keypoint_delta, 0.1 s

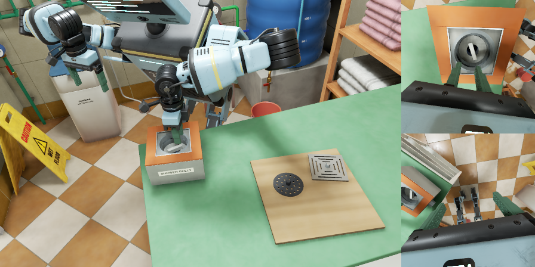R -420 519 836, 0 100 0, -90 0 44, 110. L -134 645 689, -1 100 -1, 12 1 99, 32. Base. Camera 784, -7 68 73, 100 10 0

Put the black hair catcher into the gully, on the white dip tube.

R501500499500500501500500501 L552499481502500500502500500
